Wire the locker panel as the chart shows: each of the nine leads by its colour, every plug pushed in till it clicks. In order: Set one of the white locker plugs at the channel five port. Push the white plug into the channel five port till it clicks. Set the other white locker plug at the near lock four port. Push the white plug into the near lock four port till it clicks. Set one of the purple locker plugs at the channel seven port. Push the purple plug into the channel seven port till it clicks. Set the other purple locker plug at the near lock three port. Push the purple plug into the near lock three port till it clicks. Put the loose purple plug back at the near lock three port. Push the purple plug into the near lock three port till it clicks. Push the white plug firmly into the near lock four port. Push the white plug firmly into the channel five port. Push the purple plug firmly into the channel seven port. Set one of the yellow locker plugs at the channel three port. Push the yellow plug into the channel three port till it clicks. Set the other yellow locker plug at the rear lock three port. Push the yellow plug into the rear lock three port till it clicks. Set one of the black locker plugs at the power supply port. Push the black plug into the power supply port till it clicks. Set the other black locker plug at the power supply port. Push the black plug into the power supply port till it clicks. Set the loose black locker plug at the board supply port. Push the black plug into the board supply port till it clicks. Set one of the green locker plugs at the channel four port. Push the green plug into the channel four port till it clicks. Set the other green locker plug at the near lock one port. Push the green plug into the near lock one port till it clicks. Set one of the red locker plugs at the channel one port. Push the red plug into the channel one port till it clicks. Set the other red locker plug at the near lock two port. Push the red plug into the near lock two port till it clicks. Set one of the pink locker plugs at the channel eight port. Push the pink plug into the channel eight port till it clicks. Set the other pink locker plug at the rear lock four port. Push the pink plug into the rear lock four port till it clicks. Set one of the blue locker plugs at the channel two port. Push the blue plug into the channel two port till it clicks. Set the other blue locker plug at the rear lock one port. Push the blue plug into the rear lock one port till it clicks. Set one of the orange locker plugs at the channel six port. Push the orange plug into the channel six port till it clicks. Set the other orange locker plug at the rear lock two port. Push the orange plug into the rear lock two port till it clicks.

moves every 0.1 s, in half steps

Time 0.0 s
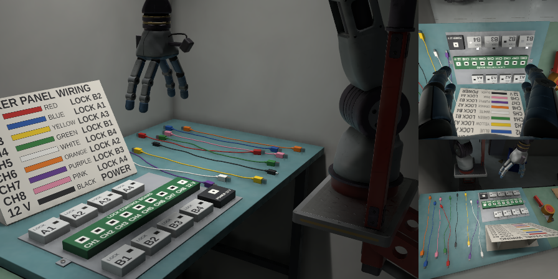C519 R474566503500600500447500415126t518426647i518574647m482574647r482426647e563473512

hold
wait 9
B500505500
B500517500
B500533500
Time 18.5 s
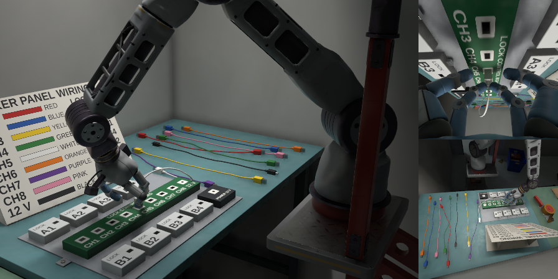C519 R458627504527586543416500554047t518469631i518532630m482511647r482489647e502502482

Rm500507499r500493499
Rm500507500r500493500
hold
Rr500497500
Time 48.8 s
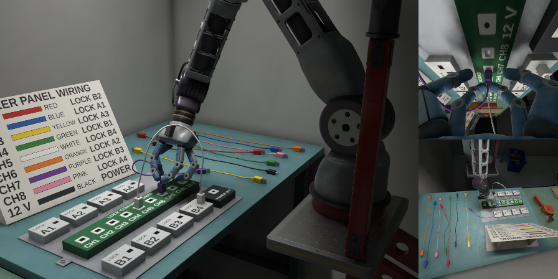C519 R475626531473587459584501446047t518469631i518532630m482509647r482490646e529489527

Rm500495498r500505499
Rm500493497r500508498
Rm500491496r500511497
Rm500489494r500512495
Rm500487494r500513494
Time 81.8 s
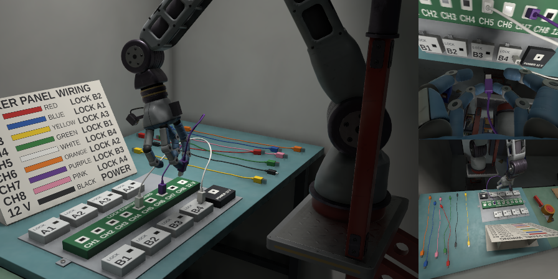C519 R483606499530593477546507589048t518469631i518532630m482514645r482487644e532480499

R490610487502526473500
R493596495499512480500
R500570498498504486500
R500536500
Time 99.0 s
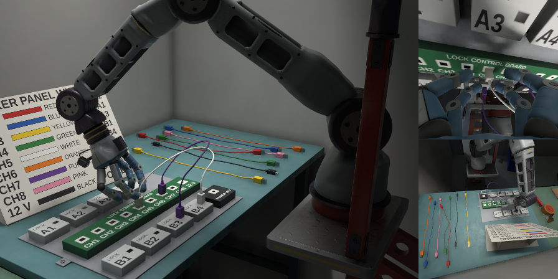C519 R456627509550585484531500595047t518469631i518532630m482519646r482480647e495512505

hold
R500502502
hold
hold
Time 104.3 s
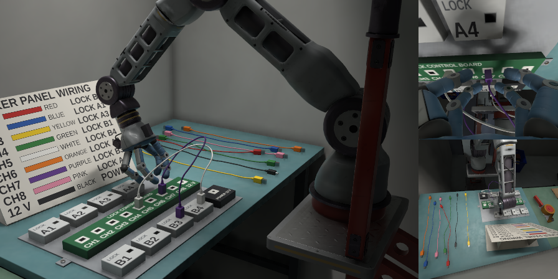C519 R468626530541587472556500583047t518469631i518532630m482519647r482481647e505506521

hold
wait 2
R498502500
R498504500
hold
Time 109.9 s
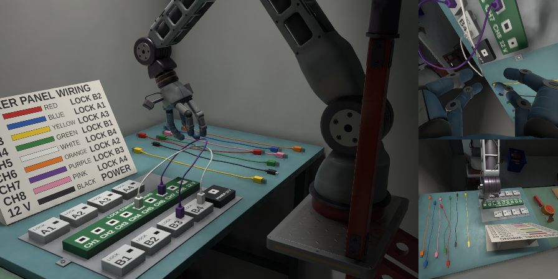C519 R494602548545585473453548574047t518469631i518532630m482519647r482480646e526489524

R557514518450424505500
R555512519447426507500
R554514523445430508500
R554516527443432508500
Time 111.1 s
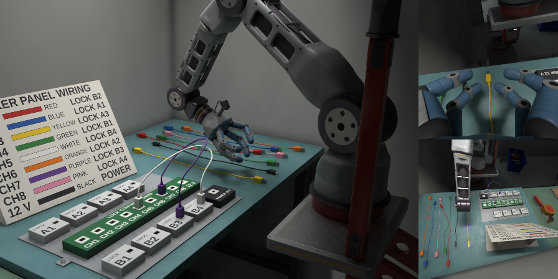C519 R529621567572553455444507418047t518469631i518532630m482519647r482480646e522513553

R507532507
R502512502496498501500
hold
hold
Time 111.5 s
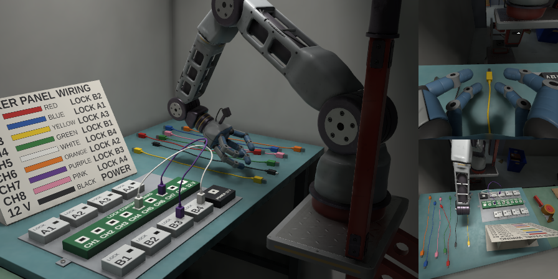C519 R530626568574549454447500415047t518469631i518532630m482519647r482480646e520518556

R509506493
R520516485
R533528477
R539536472500502502500
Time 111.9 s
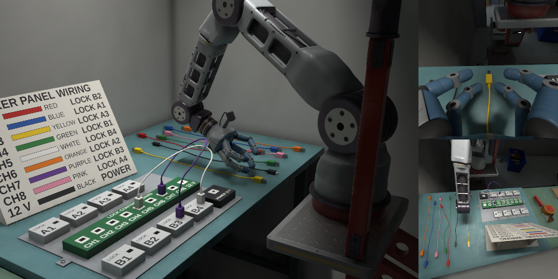C519 R534629565574550454447500415047t518469631i518532630m482519647r482480646e521518556

R531534477
R520528487
R509516495
hold
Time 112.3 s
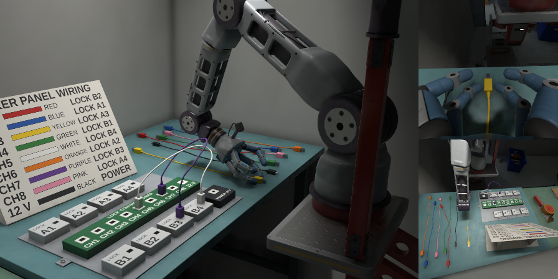C519 R539635562573550453446500416047t518469631i518532630m482519647r482480646e521519558

R500500500
hold
Rm500492500r500508500
Rm500501500r500514495
Rm500498500r500514495
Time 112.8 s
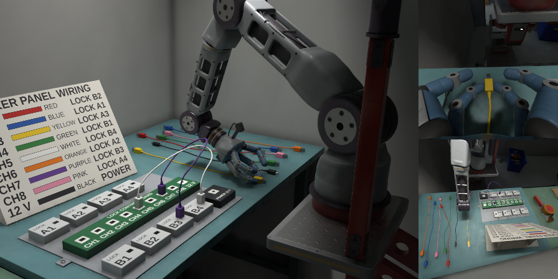C519 R539635562573550454446500416047t518469631i518532630m482516647r482486646e521519558

Rm500486495r500513494
Rm500485495r500513494
Rr500513494
Rm500487495
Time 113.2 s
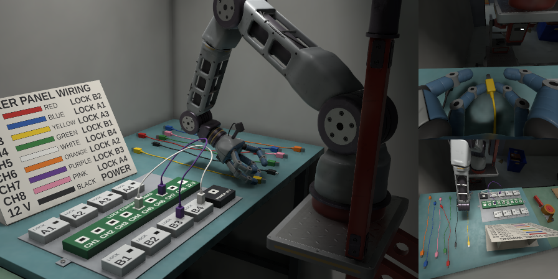C519 R539635562573550454446500416048t518469631i518532630m482517647r482490644e521519558

hold
hold
hold
hold
R495474497
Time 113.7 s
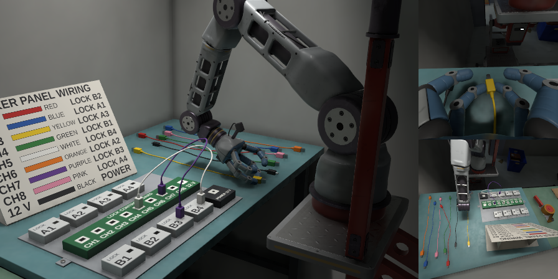C519 R539635562573550454446500416048t518469631i518532630m482517647r482490644e521519558

R491444491502500500500
R479414479510508503500
R467398466519516505500
R457390455526520511500
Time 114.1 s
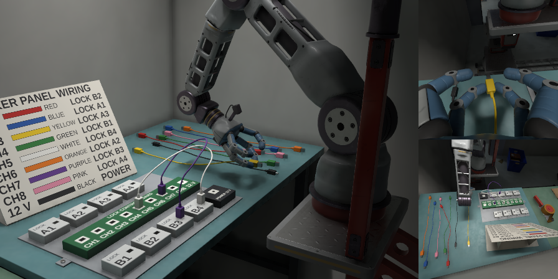C519 R534618558569555454442505419048t518469631i518532630m482517647r482490644e526504548

R451396450530524512500
R446398445534528513500
R442404444536530513500
R439408438538532515500
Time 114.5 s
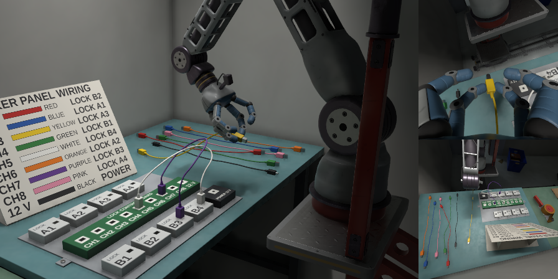C519 R522597546554573459426518435048t518469631i518532630m482517647r482490644e538484527

R434414434541534517500
R430418431545536518500
R426426432545536518500
R421434426545536518500
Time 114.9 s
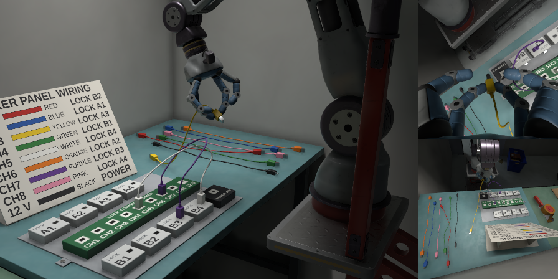C519 R507579532535590475410525463048t518469631i518532630m482517647r482490644e553472505

R417446423545538518500
R410466422545538518500
R406490420545536518500
R408522422545534518500
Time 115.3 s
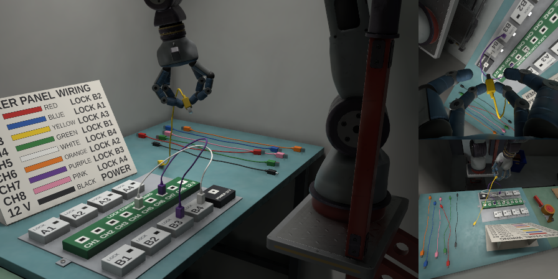C519 R487572516520598500402520497048t518469631i518532630m482517647r482490644e558470494

R415550427543534518500
R420574434541532519500
R427588441539530517500
R432598447536528515500
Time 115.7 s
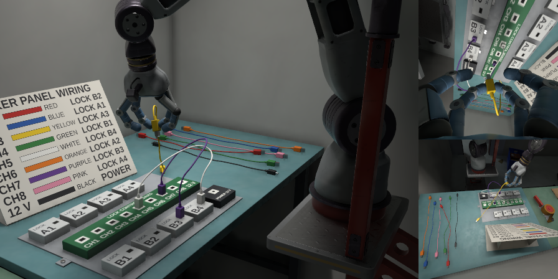C519 R470586502511595527403504525048t518469631i518532630m482517647r482490644e542474487

R432600449534526513500
R432598447530524514500
R430598445528522512500
R434598449519514509500
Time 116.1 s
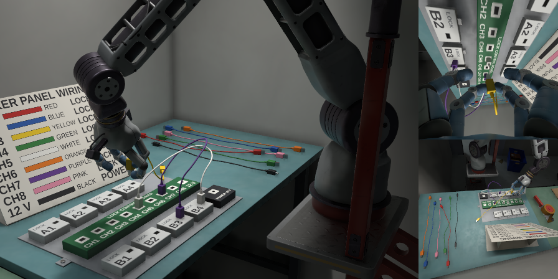C519 R455606491510588547410488542048t518469631i518532630m482517647r482490644e518488475

R443600455511508505500
R466586472505504503500
R484570488
R495536497
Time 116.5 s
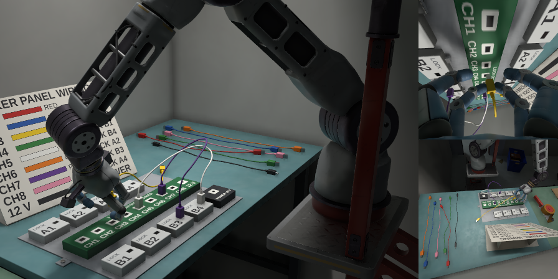C519 R447624484510585552412483545048t518469631i518532630m482517647r482490644e504502468

hold
R500500500500500500500
hold
hold
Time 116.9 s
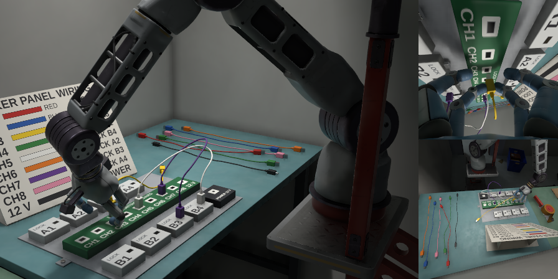C519 R447626484510585552412483545048t518469631i518532630m482517647r482490644e503504468

Rm500496500r500507500
Rm500486495r500513494
hold
hold
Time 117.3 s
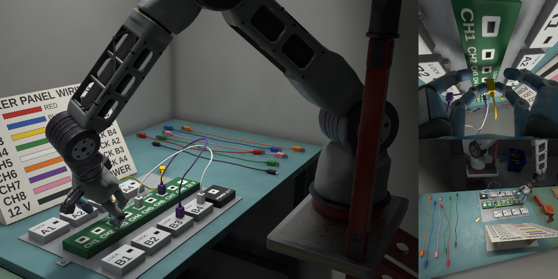C519 R447626484510585552412483545048t518469631i518532630m482518648r482491644e503504468

hold
hold
hold
hold
hold
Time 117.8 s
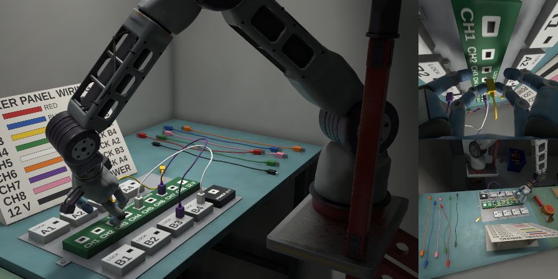C519 R447626484510585552412483545048t518469631i518532630m482518648r482491644e503503468

R500506500502498500500
R502512500504498499500
R502514500504498499500
R500514500
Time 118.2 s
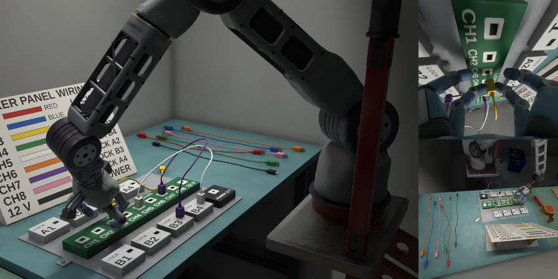C519 R447628484510584553411483543048t518469631i518532630m482518648r482491644e502505467

R500516500
R500516500
R500518502
R500518502
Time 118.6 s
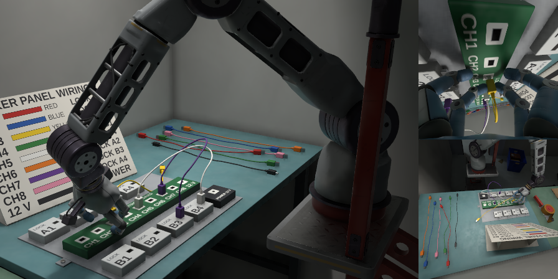C519 R447632484510584554411482543047t518469631i518532630m482518647r482492643e501507467

R500514502
hold
hold
Rt500501500m500506500r500492501
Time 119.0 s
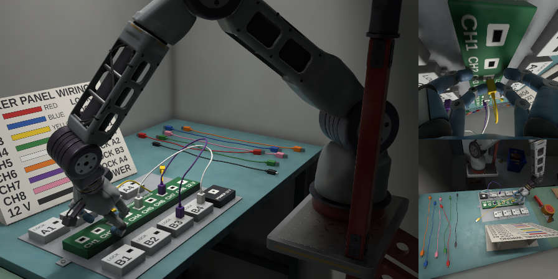C519 R447632484510584554411483543047t518469630i518532630m482519647r482492643e500507467

Rt500501500m500508500r500494499
Rm500508500r500494499
Rt500500501m500507500r500494499
Rm500501500r500491501
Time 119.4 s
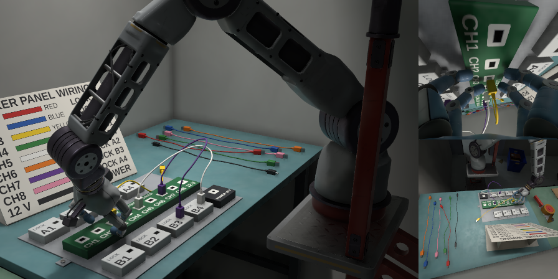C519 R447632484510584553411483543047t518470629i518532630m482527647r482485642e500507467

Rm500498500r500490501
Rm500496500r500491501
Rr500494501
hold
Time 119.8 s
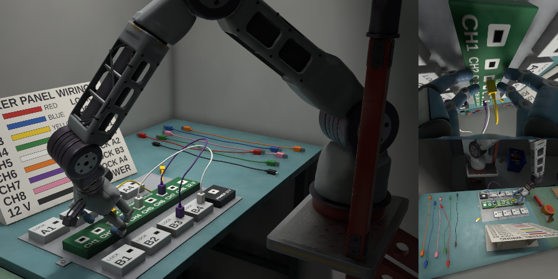C519 R447632484510584553411483543047t518469629i518532630m482524647r482475643e500507467

hold
R498490502499500492500
R497476505496502482500
R495468505495502478500r500500501
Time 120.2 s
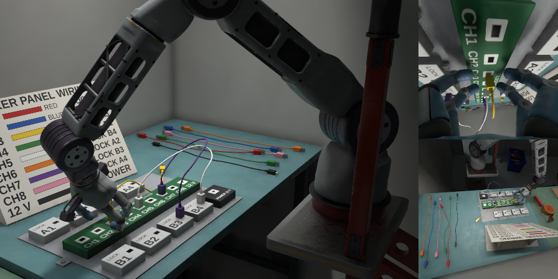C519 R447629485517584551410492544047t518470630i518532630m482523647r482474644e500507468

R495472505495500480500m500501500r500501502
R496484503496500488500r500501502
R498494500m500501499r500501502
R500498500
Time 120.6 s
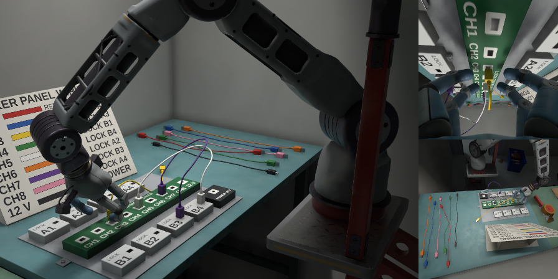C519 R446626485523584549410499544047t518470630i518532630m482524647r482475646e499508470

hold
Rm500492500r500508501
Rm500493501r500506502
Rm500493501r500507501
Rm500492500r500509500
